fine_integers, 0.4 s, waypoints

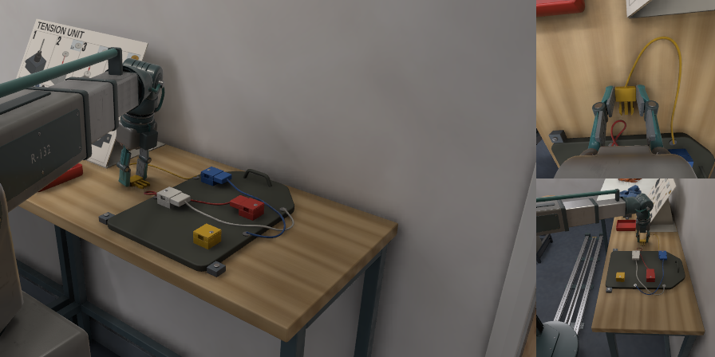R 639 360 19, 1 20 -98, 100 -4 0, 34. Camera -114 -514 556, 74 51 -43, 58 -81 4
63896,36042,1936,-21558,-20807,-2171,3426

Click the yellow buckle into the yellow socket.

63850,35991,2135,-21556,-20810,-2165,0
